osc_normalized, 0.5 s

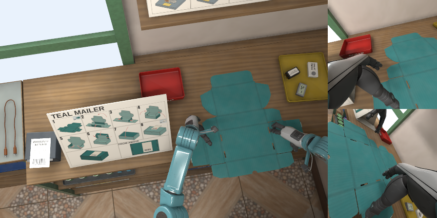R 548 -118 862, 6 -9 -99, 81 58 0, 96, tips 15 -12 123, 21 106 124, 4 106 125. L 626 196 882, -21 -48 -85, -91 -21 35, 96, tips 15 12 123, 21 -106 124, 4 -106 126. Base. Camera 322 394 2196, 30 -4 -95, -16 -99 0

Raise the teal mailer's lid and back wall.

[-0.227, 0.409, -0.050, -0.073, -0.200, 0.796, -1.00, 0.000, 0.000, 0.000, 0.000, 0.000, 0.000, 0.000, 0.000, 0.000, 0.194, -0.092, -0.038, -0.587, 0.216, 0.417, -1.00, 0.000, 0.000, 0.000, 0.000, 0.000, 0.000, 0.000, 0.000, 0.000, 0.000, 0.000, 0.000]
